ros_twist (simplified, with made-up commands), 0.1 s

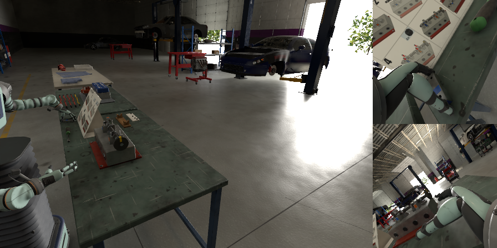R 402 -275 149, 21 98 -5, 98 -20 9, 81, tips 13 -10 103, 18 89 104, 3 90 105. L 269 658 15, 0 0 -100, -99 13 0, 81, tips 13 10 103, 18 -89 104, 3 -89 105. Base. Camera 639 -1155 666, 32 86 -38, 94 -34 2

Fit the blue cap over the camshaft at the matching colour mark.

right_twist: {linear: {x: 0.000, y: 0.000, z: 0.000}, angular: {x: 0.00, y: 0.00, z: 0.00}}
right_gripper: {position: 0.081}
right_thumb: {thumb_x: 0.000, thumb_y: 0.000, thumb_z: 0.000}
right_index: {index_x: 0.000, index_y: 0.000, index_z: 0.000}
right_middle: {middle_x: 0.000, middle_y: 0.000, middle_z: 0.000}
left_twist: {linear: {x: 0.000, y: 0.000, z: 0.000}, angular: {x: 0.00, y: 0.00, z: 0.00}}
left_gripper: {position: 0.072}
left_thumb: {thumb_x: 0.000, thumb_y: -0.020, thumb_z: 0.000}
left_index: {index_x: 0.000, index_y: 0.050, index_z: 0.000}
left_middle: {middle_x: 0.000, middle_y: 0.060, middle_z: 0.000}
cmd_vel: {linear: {x: 0.000, y: 0.000}, angular: {z: 0.00}}
